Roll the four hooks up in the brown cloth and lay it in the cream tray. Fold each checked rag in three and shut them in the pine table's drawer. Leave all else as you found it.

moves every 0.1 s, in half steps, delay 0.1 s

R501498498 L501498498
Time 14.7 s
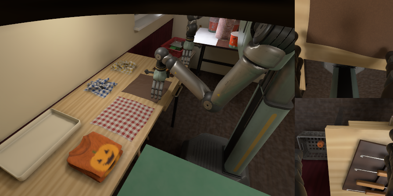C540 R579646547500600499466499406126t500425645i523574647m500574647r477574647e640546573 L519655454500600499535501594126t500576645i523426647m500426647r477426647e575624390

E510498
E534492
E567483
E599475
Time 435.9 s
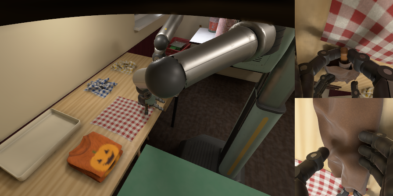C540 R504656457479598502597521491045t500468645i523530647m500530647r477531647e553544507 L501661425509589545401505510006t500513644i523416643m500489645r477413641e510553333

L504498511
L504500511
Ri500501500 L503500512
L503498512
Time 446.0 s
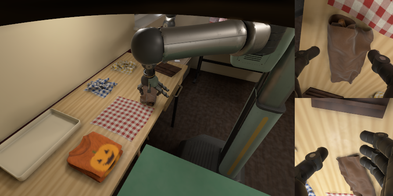C540 R526631514488599506588514455048t500466645i523532646m500532647r477532646e585524550 L504648436505598521401502512074t500547645i523398629m500455647r477399631e501544356

hold
hold
hold
R502500499 L503500498
hold
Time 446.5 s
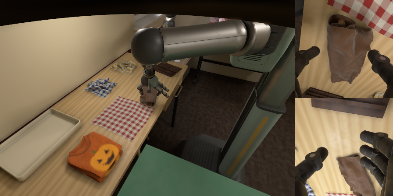C540 R526631514488599506588514455048t500466645i523532646m500532647r477532646e585524550 L504648436505598521401502512074t500547645i523398629m500455647r477399631e501544356

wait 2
Lt500502500i500501501m500498500r500499499
Lt500509502i500507506m500491502r500506505
Lt500519502i500517512m500483502r500515510
Lt500523501i500524515m500475500r500522514
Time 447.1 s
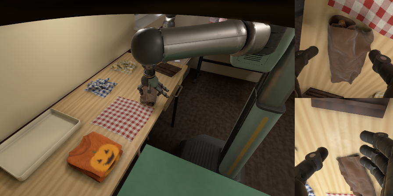C540 R526631514488599506588514455048t500466645i523532646m500532647r477532646e585524550 L504648436505598521401502512083t500551646i523401632m500450648r477402633e501544355

Lt500520499i500522512m500483499r500517510
Lm500487498r500509504
Lt500509498i500507503r500501499
Lt500505498r500497497
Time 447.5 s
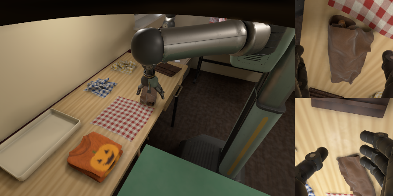C540 R526631514488599506588514455048t500466645i523532646m500532647r477532646e585524550 L504648436505598521401502512126t500573646i523425646m500428647r477427649e501544355

Lt500503499
L502498503498500501500t500499500i500501501r500499498
L505500509494500501500t500496502i500503501m500502501r500501499
L505500513494500501500t500499500i500502500m500501500r500500498
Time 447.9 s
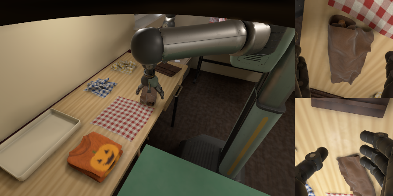C540 R526631514488599506588514455048t500466645i523532646m500532647r477532646e585524550 L504648437505598520401502512126t500575645i523426647m500426647r477429649e501544356

L506500518494500501500t500496500i500505500m500504500r500501497
L507502519492500502500t500497499m500504499
L509502520492500502500t500497499i500504500m500504500
L509502520494500501500t500497499i500504499m500504499r500501498
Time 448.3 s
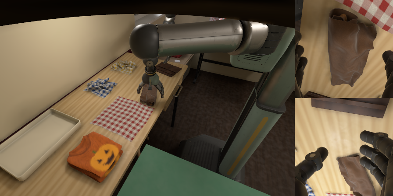C540 R526631514488599506588514455048t500466645i523532646m500532647r477532646e585524550 L505649441503599514401502512121t500570645i523431647m500432647r477432648e499544366

L509502523495500503500t500497500i500504500m500505500r500503499
L509502523495500503500t500496500i500504500
L509502523492500502500t500496500i500504500m500504500r500504500
L509502523492500502500i500505500m500505500r500505500
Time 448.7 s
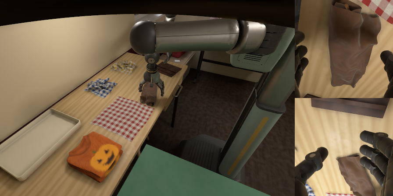C540 R526631514488599506588514455048t500466645i523532646m500532647r477532646e585524550 L507650445502600510401501512113t500567645i523436647m500436647r477435647e499544372

L509502523494500501500t500497500i500504500
L509502520494500501500t500497500i500505500m500505500r500505500
L507502517494500501500t500497500i500504500m500504500r500505500
L507500517494500501500t500494500i500505500m500505500r500505500
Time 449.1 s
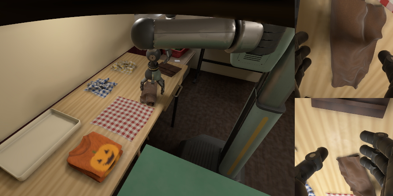C540 R526631514488599506588514455048t500466645i523532646m500532647r477532646e585524550 L508651450501600504401500512103t500563645i523442647m500442647r477441647e499544384

L506500515494500501500t500497500i500504500m500504500r500505500
L505500509494500501500t500497500
L502500503t500497500
Lt500497499
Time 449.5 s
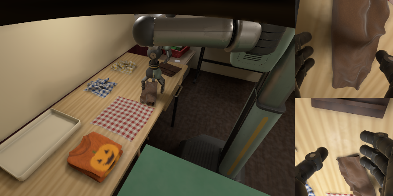C540 R526631514488599506588514455048t500466645i523532646m500532647r477532646e585524550 L509651453500600500401500511096t500559645i523445647m500445646r477445647e500545389

Lt500500499m500501500
Lt500496500i500503500m500503500r500503500
Lt500498500i500501500m500501500r500501500
Lt500496500i500502500m500502500r500502500
L501498497t500499500i500499500m500499500r500499500
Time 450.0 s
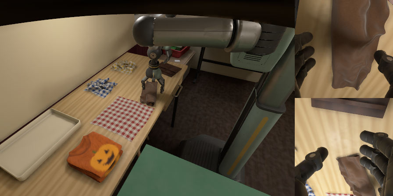C540 R526631514488599506588514455048t500466645i523532646m500532647r477532646e585524550 L509651453500600500401500511091t500556645i523447647m500447646r477447647e500545389

hold
hold
hold
L500502500t500499500i500501500m500501500r500501500
L498508501501500502500t500498500m500502500r500502500
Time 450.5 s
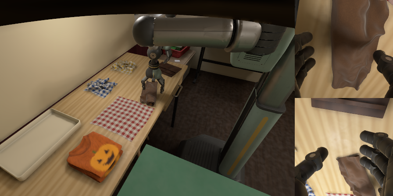C540 R526631514488599506588514455048t500466645i523532646m500532647r477532646e585524550 L509651453500600500401500511091t500556645i523446647m500447646r477446647e500545389

L499514503t500497500r500501500
L499516503t500495500i500502500m500503500r500502500
L499516503t500498500i500503500m500502500r500502500
L499516503t500498500i500502500
